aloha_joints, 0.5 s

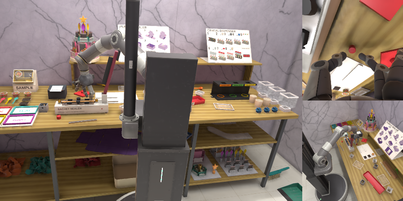R joints -37 58 13 66 -41 67 -2, 596 459 57, 11 -8 -99, 78 63 3, 35, tips 0 -30 175, 30 125 157, 0 28 178, -30 124 157. Torso joints 734. Base. Camera -1008 149 739, 91 -8 -40, -6 -100 7
[-0.643, 1.016, 0.219, 1.147, -0.709, 1.175, -0.032, 0.23, 0.000, -0.030, 0.175, 0.030, 0.125, 0.157, 0.000, 0.028, 0.178, -0.030, 0.124, 0.157, 0.734, 0.000, 0.000, 0.000]

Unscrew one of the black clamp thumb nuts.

[-0.644, 0.970, 0.219, 1.140, -0.711, 1.237, -0.069, 0.23, 0.000, -0.030, 0.175, 0.030, 0.125, 0.157, 0.000, 0.028, 0.178, -0.030, 0.124, 0.158, 0.734, 0.000, 0.000, 0.000]
